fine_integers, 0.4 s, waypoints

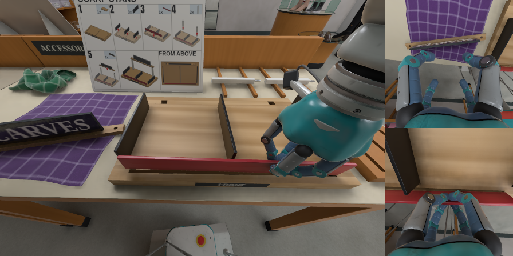R 248 -164 67, 0 5 -100, -77 -64 -3, 5, tips 0 -8 122, 8 0 122, 0 11 123, -11 0 122. L 382 329 231, 0 0 -100, 70 -71 0, 70, tips 0 42 123, 42 0 123, 0 -42 123, -42 0 123. Base. Head -5 47. Camera 156 -7 269, 68 -6 -73, -9 -100 0
24769,-16440,6743,-28008,13172,368,543,0,-774,12181,798,0,12217,0,1109,12260,-1095,0,12231,38192,32851,23111,29040,11959,-13,7013,0,4160,12337,4190,0,12271,0,-4193,12283,-4203,0,12296,0,0,0,-888,8207

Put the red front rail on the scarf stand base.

24738,-16426,6440,-27986,13157,376,0,-100,934,10978,-2104,400,9718,-200,-2291,9360,2101,400,9628,38194,32849,23116,29040,11959,-11,6988,0,4142,12334,4216,0,12268,0,-4186,12287,-4255,0,12302,6,1,1,-890,8205
